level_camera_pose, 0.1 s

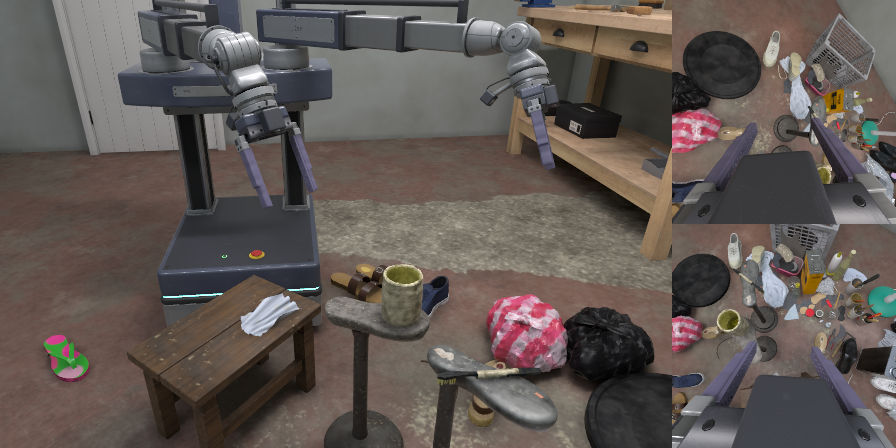R -82 307 739, 33 88 -35, -77 4 -63, 80. L 396 301 865, 18 85 -50, -45 -38 -81, 80. Camera 1000, -1 44 90, 100 1 0
R480577435533588465423504437080 L599575466518585450455462419080

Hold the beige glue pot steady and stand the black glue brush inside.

R489575439539585463427504432080 L596573452517581444466452419040
